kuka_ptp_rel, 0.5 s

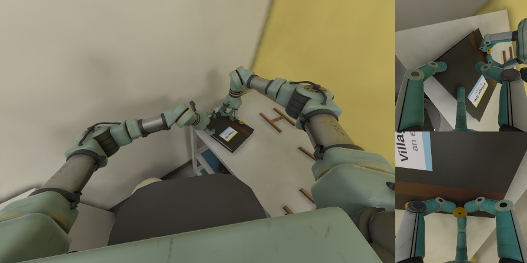R joints 81 32 -92 62 -123 97 168, 617 -268 801, 0 0 -100, 97 22 0, 20, tips 0 -19 131, 16 6 130, -14 10 131. L joints 66 12 -82 93 -151 63 13, 554 -140 829, 41 -58 -71, 41 -58 70, 64, tips 0 40 146, 34 -20 147, -35 -20 147. Torso joints 311. Base. Head -8 51. Camera 101 -12 1340, 62 -9 -78, -14 -99 0

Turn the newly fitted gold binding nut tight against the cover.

R: PTP_REL {A1 0.06, A2 -0.02, A3 -0.02, A4 -0.08, A5 0.03, A6 0.06, A7 -0.09}
R: GRIP(34.8)
R: SET_thumb({thumb_x 0.0, thumb_y -7.1, thumb_z 1.4})
R: SET_index({index_x 5.3, index_y 6.3, index_z 2.6})
R: SET_middle({middle_x -7.6, middle_y 3.5, middle_z 1.5})
L: GRIP(72.1)
L: SET_middle({middle_x 0.0, middle_y 0.4, middle_z -1.2})
